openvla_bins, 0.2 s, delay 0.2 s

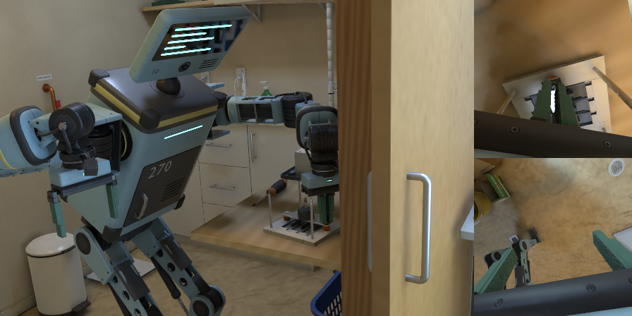R -305 130 1041, 8 96 26, -70 23 -68, 110. L 229 153 1295, 8 96 26, -95 15 -27, 7. Base. Camera 542, -7 -96 -26

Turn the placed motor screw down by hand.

128 128 128 128 128 128 255 128 128 128 128 128 128 41 128 128 128
